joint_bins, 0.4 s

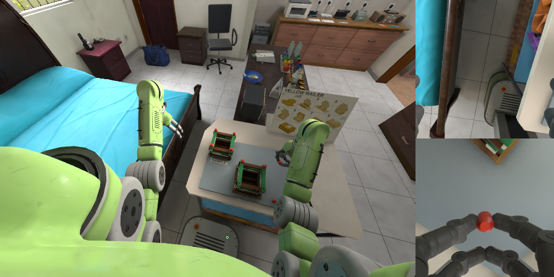R joints 9 -4 58 59 121 147 70, 521 -269 129, 1 0 -100, 74 67 1, 10, tips 18 -12 146, 18 14 146, -18 6 143, -18 -6 143. L joints 21 -16 93 39 115 154 -166, 470 347 212, 0 0 -100, 18 -98 0, 126, tips 18 74 147, 18 -74 147, -18 -74 147, -18 74 147. Torso joints 747. Base. Camera 103 20 783, 56 16 -81, 27 -96 0

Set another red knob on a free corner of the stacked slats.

110 39 201 155 101 159 65 0 128 128 128 128 128 128 128 128 128 128 128 128 128 129 128 128 128 128 128 255 128 128 128 128 128 128 128 128 128 128 128 128 128 128 128 128
